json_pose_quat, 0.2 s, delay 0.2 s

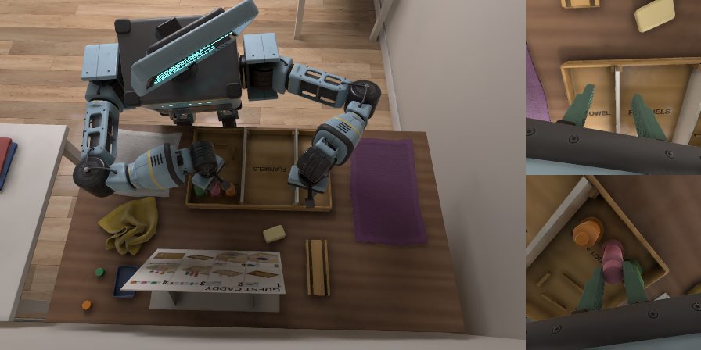R 384 44 105, 0 -1 -100, 80 -60 0, 26. L 463 340 163, -1 0 -100, -38 -93 1, 52. Base. Camera 816 160 1157, -39 5 -92, 11 99 1
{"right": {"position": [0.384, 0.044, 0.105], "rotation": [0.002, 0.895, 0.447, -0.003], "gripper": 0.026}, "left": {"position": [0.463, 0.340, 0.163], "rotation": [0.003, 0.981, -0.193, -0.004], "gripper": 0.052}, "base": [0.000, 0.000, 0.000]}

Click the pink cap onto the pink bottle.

{"right": {"position": [0.384, 0.044, 0.102], "gripper": 0.001}, "left": {"position": [0.463, 0.340, 0.162]}}
